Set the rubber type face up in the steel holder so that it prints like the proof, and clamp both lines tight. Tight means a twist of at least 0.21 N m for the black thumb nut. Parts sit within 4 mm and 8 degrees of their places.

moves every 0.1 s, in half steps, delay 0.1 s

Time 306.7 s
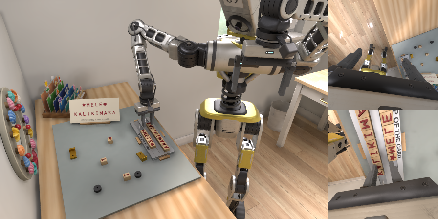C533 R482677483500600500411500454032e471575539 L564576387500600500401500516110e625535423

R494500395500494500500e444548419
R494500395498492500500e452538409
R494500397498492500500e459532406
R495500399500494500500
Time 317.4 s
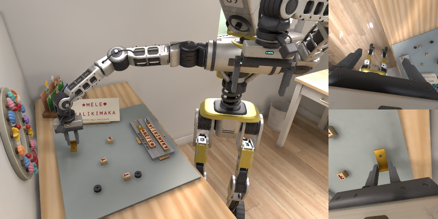C533 R403677451499600501403500477026e453592493 L564576387500600500401500516110e625535423

R580498548500586498500
R585500551500592498500e519486590
R587500550500592498500e526488585
R587500550500592498500e529488574
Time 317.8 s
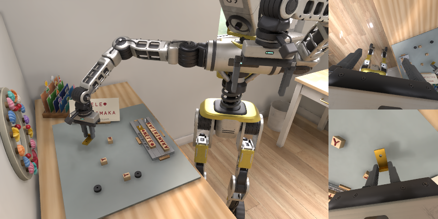C533 R419676462499600500407499538026e456587514 L564576387500600500401500516110e625535423

R586500553500592498500e531482567
R586500553500592498500e535480565
R585500551500592498500e535482556
R585500551502592498500e537484552
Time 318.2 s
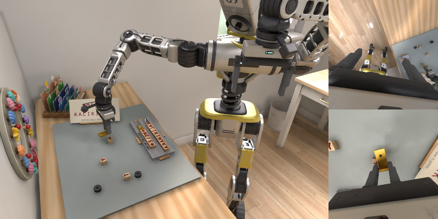C533 R437676473499600499452500588026e464584530 L564576387500600500401500516110e625535423

R586500553502592498500e541482553
R583500551500592500500e545484552
R583500551500592500500e549486552
R585500551500592498500e555492553
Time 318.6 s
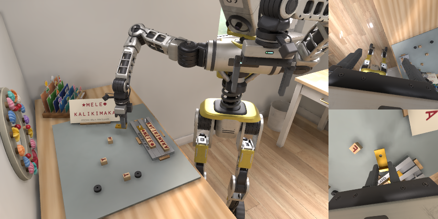C533 R455676484499600500518500598026e473580542 L564576387500600500401500516110e625535423

R583500551500590498500e548476538
R574500547500582500500e532456516
R565500540500572500500e521454504
R546500528500552498500e512466498
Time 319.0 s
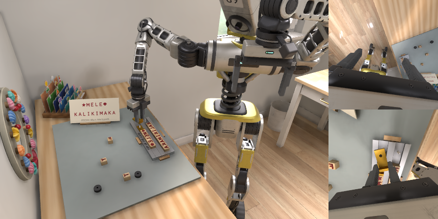C533 R473676495499600500574501567026e482574550 L564576387500600500401500516110e625535423

R528502517500532498500e503478495
R514504508502516500500e495492495
R505506503502506500500
hold
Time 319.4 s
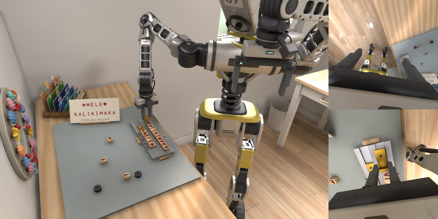C533 R480677500500600500590500544026e484569549 L564576387500600500401500516110e625535423

R500502500
R500502500
hold
hold
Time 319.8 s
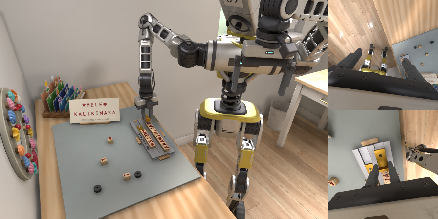C533 R480677500500600500590500544026e483570549 L564576387500600500401500516110e625535423

hold
R498502500
R498506500
R498510500
R500512500
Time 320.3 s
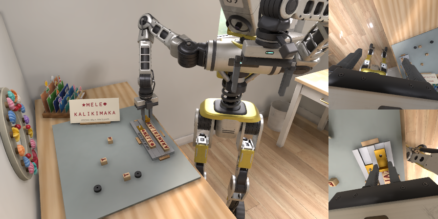C533 R480678500500600500590500544026e483571549 L564576387500600500401500516110e625535423

R502514500
R500518500
R500518500
R500516500
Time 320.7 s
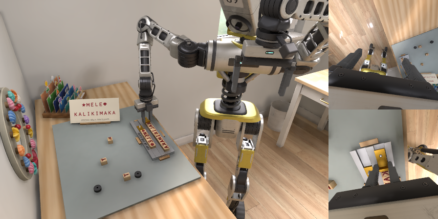C533 R480682500500600500590500544026e481573548 L564576387500600500401500516110e625535423

R500510500
R500506500
hold
hold
hold
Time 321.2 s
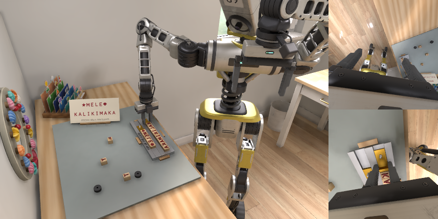C533 R480684500500600500590500544026e480575548 L564576387500600500401500516110e625535423

R500502500500500500512
hold
hold
hold
R500492500
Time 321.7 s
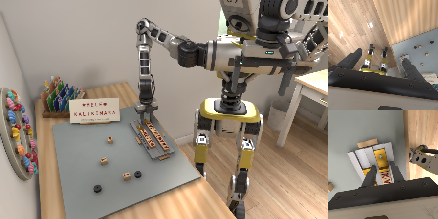C533 R480684500500600500590500544038e480576548 L564576387500600500401500516110e625535423

R500478500
R497470494500496500500
R495468485500490500500
R488476468500480500505
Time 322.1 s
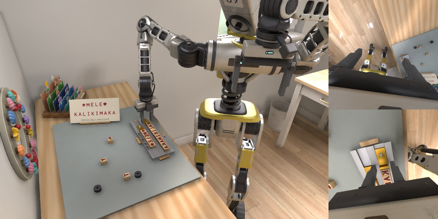C533 R480680499500600500589500545038e481573548 L564576387500600500401500516110e625535423

R480488447500466500500
R470496428500452500500
R465498415500444500500
R462500408500440500500
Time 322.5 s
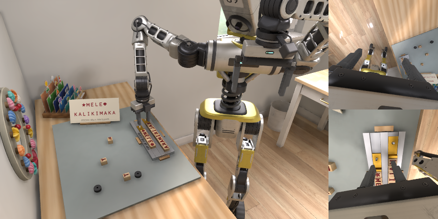C533 R476677489500600500576500565043e474572541 L564576387500600500401500516110e625535423

R461500406498438500500
R461500406498438500500
R461500406500438500500
R461500406500438502500
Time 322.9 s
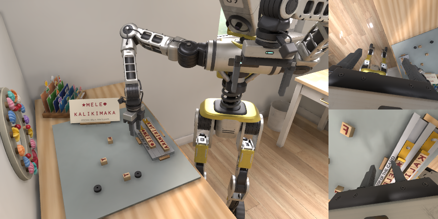C533 R467677468500600500539500592043e462578526 L564576387500600500401500516110e625535423

R461500406500436502500
R461498406500436500500
R461498406498438500500
R462500408498438500500
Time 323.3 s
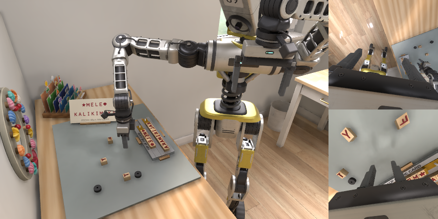C533 R459677448500600501493499600043e455585510 L564576387500600500401500516110e625535423

R462500408498438502500
R461500406500438502500
R461498406500436500500
R461498406500436500500e506518415
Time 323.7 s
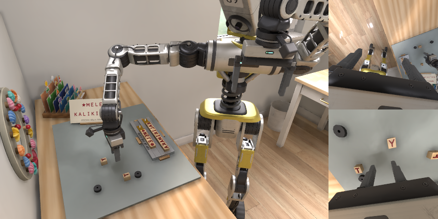C533 R451677427500600500449500586043e453592493 L564576387500600500401500516110e625535423

R462500408498438502500
R463498411498442502500
R467502423500446500500
R474508438500458500500
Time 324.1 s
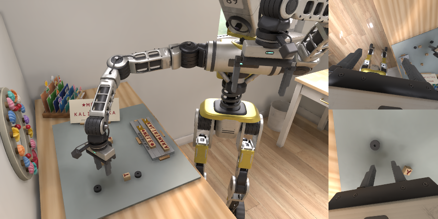C533 R443677407500600500416500554043e456597474 L564576387500600500401500516110e625536423

R482516459498472502500
R488520480498484502500
R495516493
R497508496
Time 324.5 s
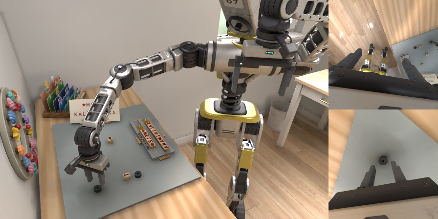C533 R439679397500600500406500533043e461601462 L564576387500600500401500516110e625536423

hold
hold
hold
R500518502500494500500
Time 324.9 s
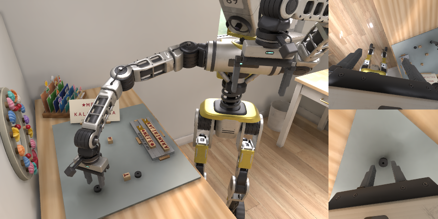C533 R439680397500600500406500533043e461601461 L564576387500600500401500516110e625536423

R501536504500490500500
R502538502
R500528500500498500500
R500516500
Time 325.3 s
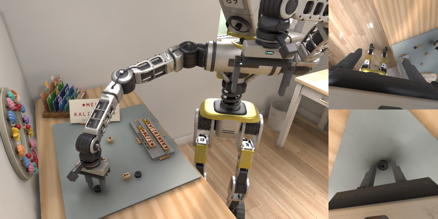C533 R439687397500600500404500529043e462604460 L564576387500600500401500516110e625536423

R500506500500500500460
R502502500500500500460
R500502500500500500473
hold
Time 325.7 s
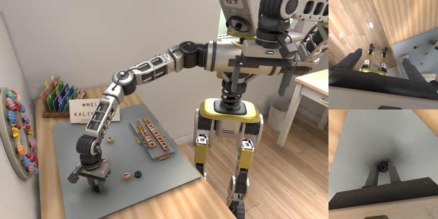C533 R439688397500600500404500528027e463605459 L564576387500600500401500516110e625536423

R500498500
R500480500
R500462502500498500500
R502454510500490500500
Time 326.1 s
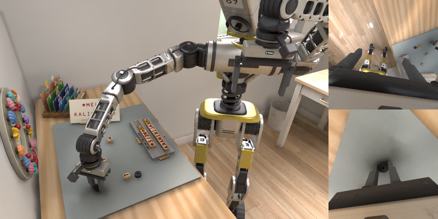C533 R439686397500600500404500528026e462604460 L564576387500600500401500516110e625536423

R508458523500478500500
R515472544500458500500
R521488565500438500500
R528496582500422500500
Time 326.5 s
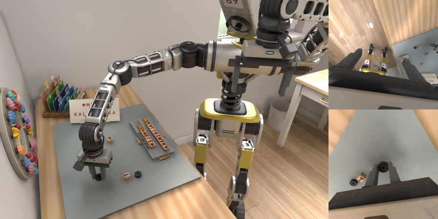C533 R441678404500600500400500505026e458599469 L564576387500600500401500516110e625536423

R532500592502412500500
R535502595502406500500
R535502595502406498500
R535500595502406498500
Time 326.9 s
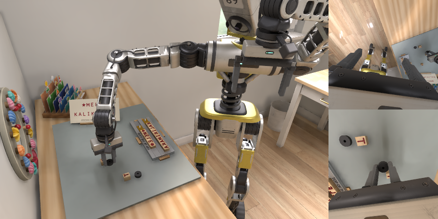C533 R448678424499600499419499442026e454594488 L564576387500600500401500516110e625536423

R533500596502406500500
R533500596500406500500
R533500596500406500500
R535500595502406500500
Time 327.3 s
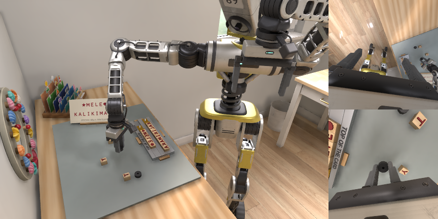C533 R455678445499600499475499403026e454588506 L564576387500600500401500516110e625536423

R535502595502406500500e523468569
R532502594502406500500e527466568
R532500594500406500500e533460563
R533500596502406500500e535454556
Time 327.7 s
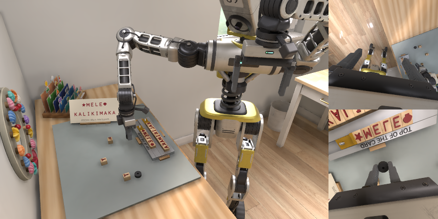C533 R462678465499600499544500410026e460580521 L564576387500600500401500516110e625535423

R532500594502408500500e536450548
R529500586502414500500e533452536
R524500573500426500500e529456525
R518502552500448500500e521470514
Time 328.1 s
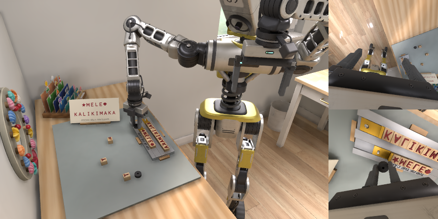C533 R469678485500600500590500456026e467570532 L564576387500600500401500516110e625535423

R510504531502468500500
R505506515502484500500
R501506506
R500504502500498500500
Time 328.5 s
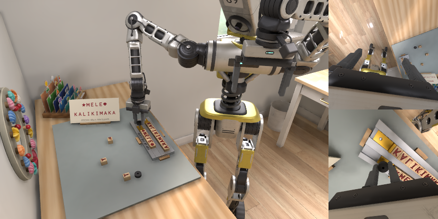C533 R471679491500600500597500476026e470565533 L564576387500600500401500516110e625535423

R500504500
R500502500
hold
hold
R500504500
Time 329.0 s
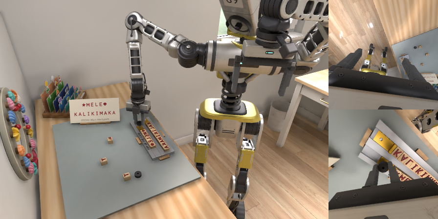C533 R471679491500600500597500477026e470566533 L564576387500600500401500516110e625535423

R500508498
R500510498
R500510500
R500510500
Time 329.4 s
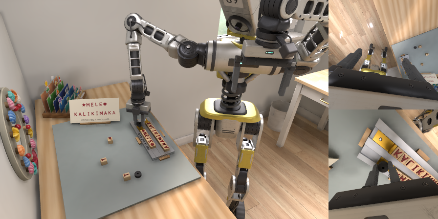C533 R471681491500600500597500477026e469567532 L564576387500600500401500516110e625535423

R500510500
R500508500
R500506500
hold
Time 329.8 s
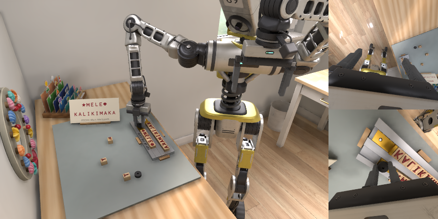C533 R471683491500600500597500477026e468568532 L564576387500600500401500516110e625535423

hold
R500506500500516500500
R500506500500538500500
R500506500500566500500e508520521
R500506500500592500500
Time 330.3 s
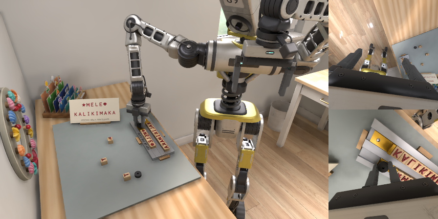C533 R471683491500600500593500464026e468569532 L564576387500600500401500516110e625535423

R500506500500604500500e514530530
R500506500500606500500
R500506500498606500500e517532527
R500506500498608500500e520532531
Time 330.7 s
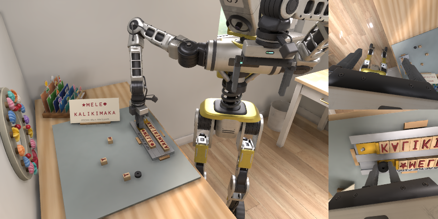C533 R471683491500600500547500412026e471574539 L564576387500600500401500516110e625535423

R500506500500608500500e520536529
R500506500500606498500
R500506500498606498500
R500506500500608500500
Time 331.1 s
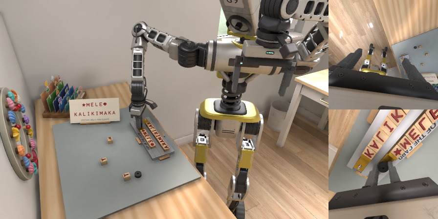C533 R471683491500600500471500404026e476580545 L564576387500600500401500516110e625535423

R500506500500608500500e505514507
R500506500498606500500e500502500
R500506500500606500500e498502498
R500506500500608500500e500504502
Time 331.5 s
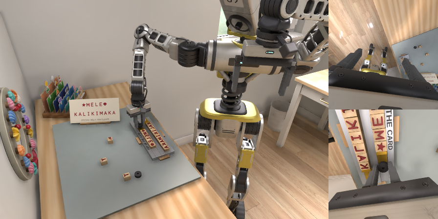C533 R471683491500600500412500453026e477582547 L564576387500600500401500516110e625535423

R500506500498608500500e500504498
R500506500500606500500e498502498
R500506500500606500500e498502498
R500506500500608500500e500504502
